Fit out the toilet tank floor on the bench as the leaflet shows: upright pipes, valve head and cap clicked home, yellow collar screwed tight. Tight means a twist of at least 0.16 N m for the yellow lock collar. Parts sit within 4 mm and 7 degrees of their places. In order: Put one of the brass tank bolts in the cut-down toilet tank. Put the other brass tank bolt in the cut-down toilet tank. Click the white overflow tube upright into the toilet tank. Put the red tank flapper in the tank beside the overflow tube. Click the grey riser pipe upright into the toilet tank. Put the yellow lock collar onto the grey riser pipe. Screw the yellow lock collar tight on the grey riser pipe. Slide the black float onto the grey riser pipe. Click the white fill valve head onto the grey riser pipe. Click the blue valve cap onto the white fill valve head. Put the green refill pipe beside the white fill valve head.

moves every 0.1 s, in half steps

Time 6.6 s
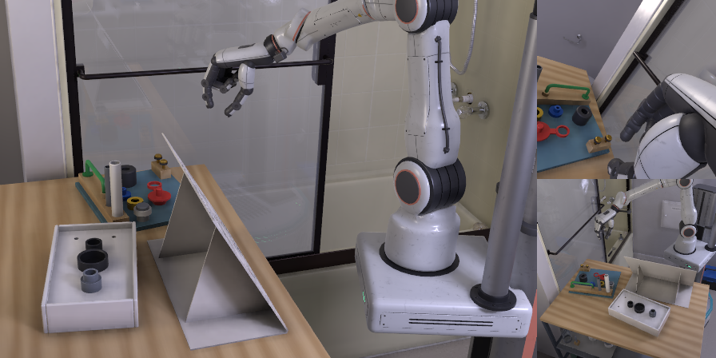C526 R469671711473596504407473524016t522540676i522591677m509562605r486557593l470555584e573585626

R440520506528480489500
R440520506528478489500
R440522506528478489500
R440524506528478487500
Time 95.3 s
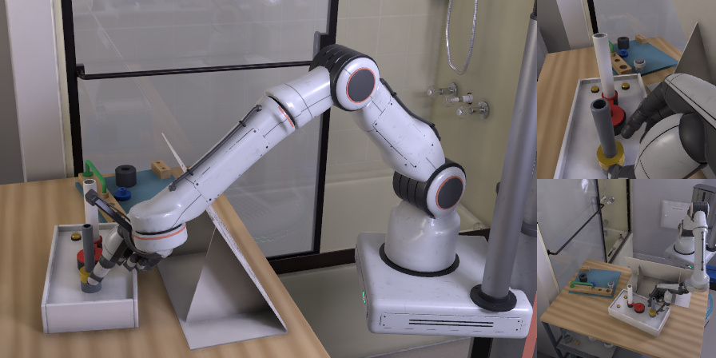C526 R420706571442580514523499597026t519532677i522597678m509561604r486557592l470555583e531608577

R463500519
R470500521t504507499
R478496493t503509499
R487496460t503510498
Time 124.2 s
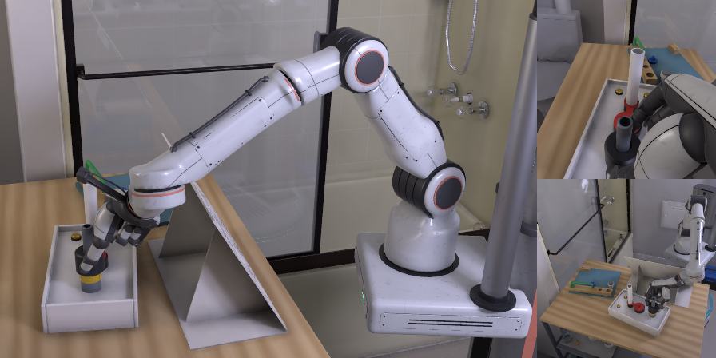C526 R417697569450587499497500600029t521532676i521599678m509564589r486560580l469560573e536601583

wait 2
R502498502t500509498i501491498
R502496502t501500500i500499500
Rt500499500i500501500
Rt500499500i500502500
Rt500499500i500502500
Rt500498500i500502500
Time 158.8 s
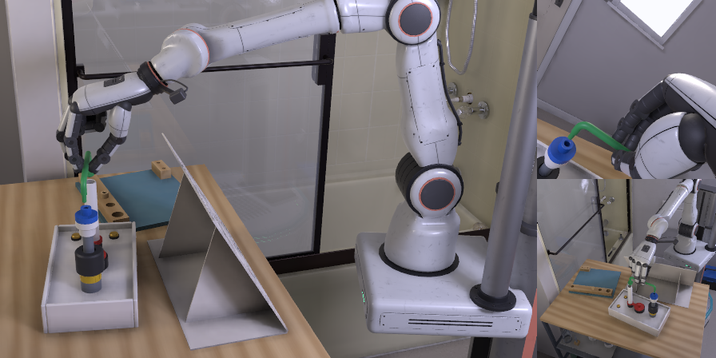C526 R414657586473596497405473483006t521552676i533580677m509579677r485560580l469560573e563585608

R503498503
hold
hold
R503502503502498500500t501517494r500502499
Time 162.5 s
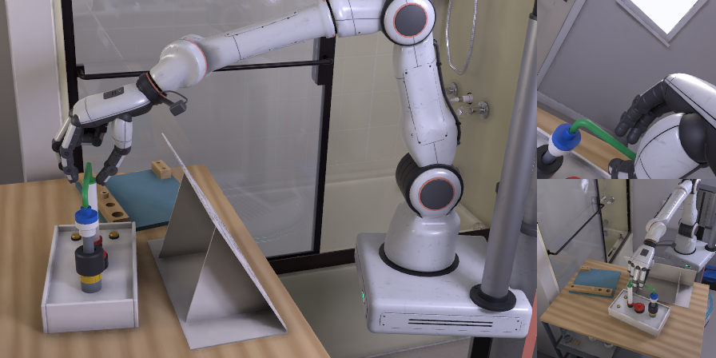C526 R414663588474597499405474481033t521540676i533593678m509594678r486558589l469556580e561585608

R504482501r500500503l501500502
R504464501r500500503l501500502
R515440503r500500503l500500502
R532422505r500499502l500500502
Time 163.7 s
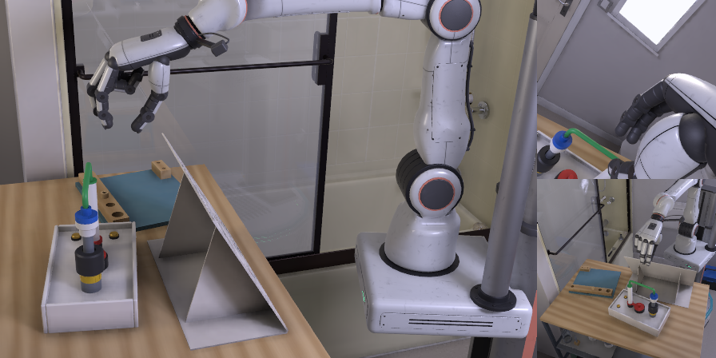C526 R431636590474597499405474481034t521539676i533594678m509594678r486557594l470555585e582582610

hold
hold
hold
hold
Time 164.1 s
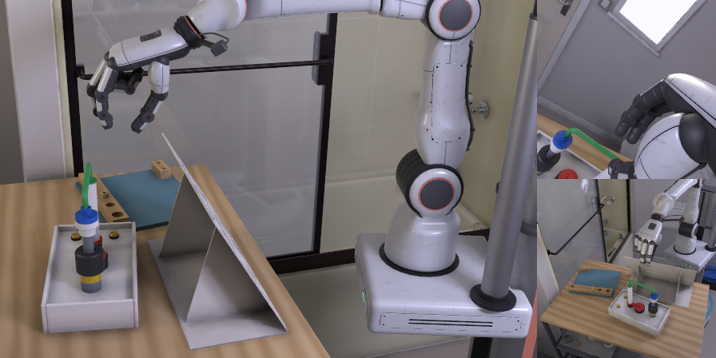C526 R431636590474597499405474481034t521539676i533594678m509594678r486557594l470555585e582582610

hold
hold
hold
hold
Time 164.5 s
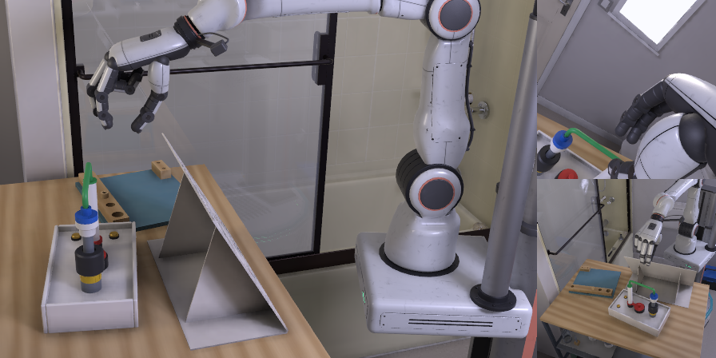C526 R431636590474597499405474481034t521539676i533594678m509594678r486557594l470555585e581582610

done
